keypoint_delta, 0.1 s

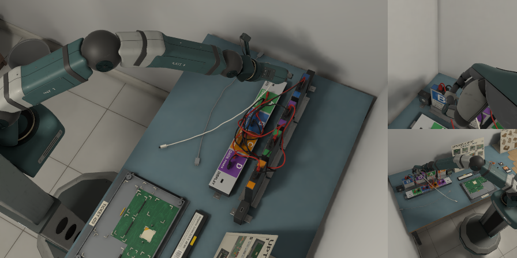R 178 1185 779, 23 83 51, 91 1 -41, 2, tips 19 34 106, 19 57 107, 7 45 62. Base. Camera 1431, -7 89 45, 100 7 0

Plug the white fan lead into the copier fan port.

R543505481507501494499500497t500511495i502490494m500499501 B500500500
